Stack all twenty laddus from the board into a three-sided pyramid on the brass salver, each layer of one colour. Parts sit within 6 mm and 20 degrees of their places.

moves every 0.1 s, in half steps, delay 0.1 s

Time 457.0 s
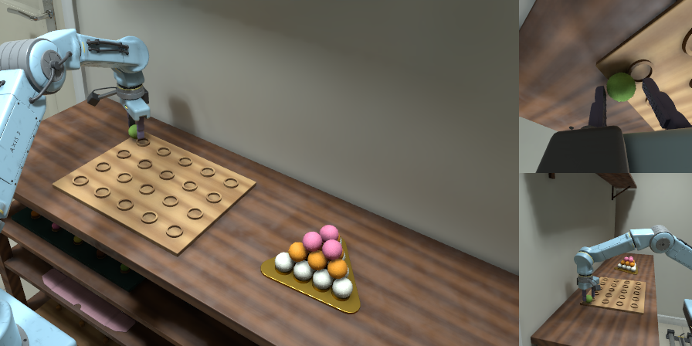C535 R430681538500600500555500417048e404604464

hold
hold
R501500499500500500485
hold
R500500500
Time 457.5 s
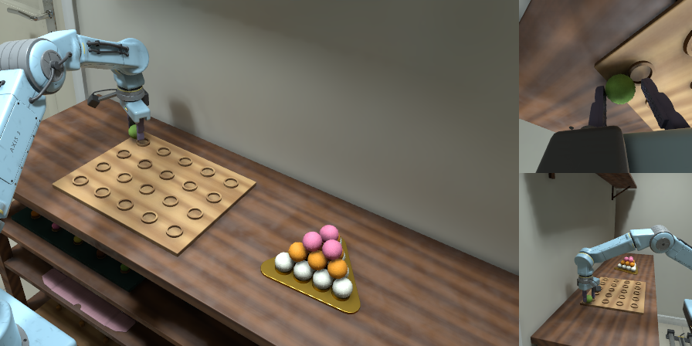C535 R430681537500600500555500417043e404604464

hold
hold
hold
R500500500500500500497
hold
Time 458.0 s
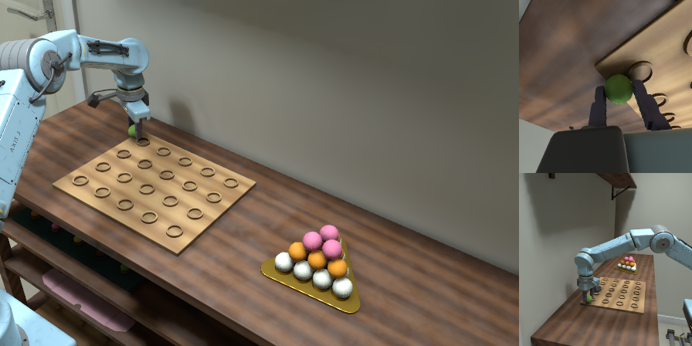C535 R430681537500600500555500417035e404604464

hold
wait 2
R500482500
R501462499
R510446491500496500500
R523442477500494500500
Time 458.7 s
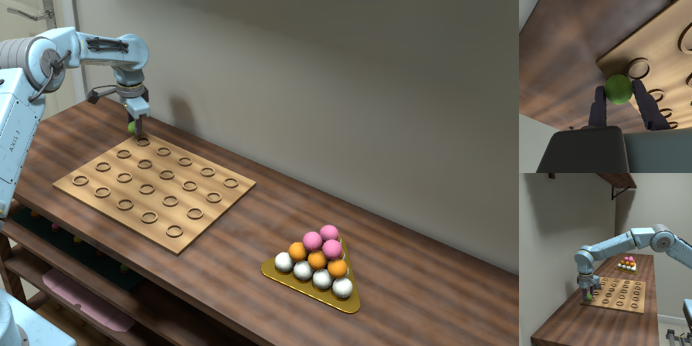C535 R430677537500600500555500417035e404602463

R545452454500494500500
R566470436500492500500
R576480429500492500500
R577480427500492500500
R575482428500492500500
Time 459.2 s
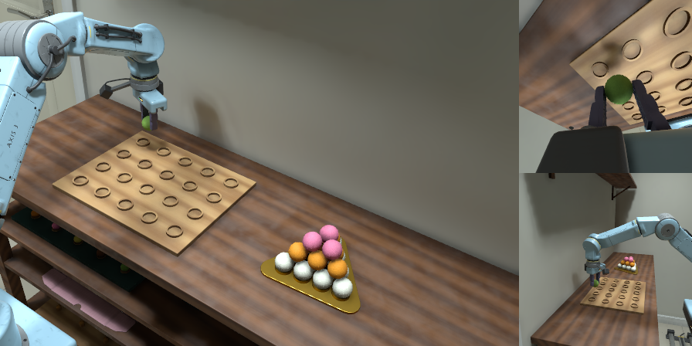C535 R444667524500600500560500420035e411590453

R575484428499492499500
R578484425499492499500
R577482427500492500500
R577484427500492500500
R577484427500492500500
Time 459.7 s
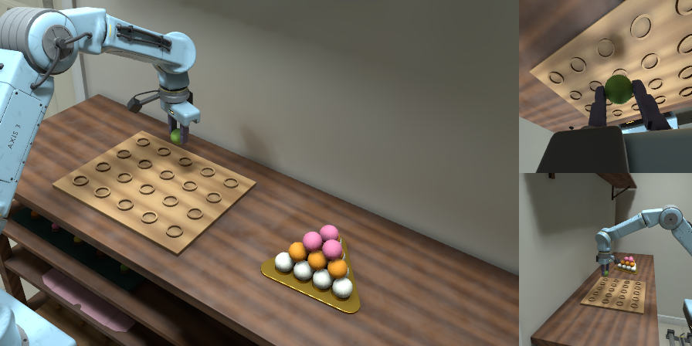C535 R465662504500600500566500425035e420580442

R577484427500492500500
R578486425499492499500e532488469
R577486427499492499500e530490471
R577488427500494500500
R577488427500494500500
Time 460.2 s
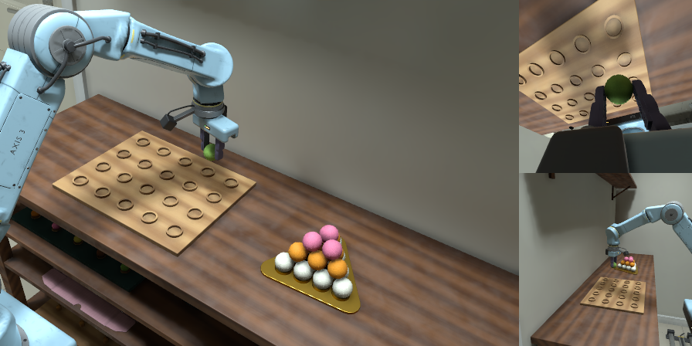C535 R484658486500600500572500430035e430576432

R575486428499492499500
R577486427499492499500
R578488428500492500500
R579490427500492500500
R575490428500492500500
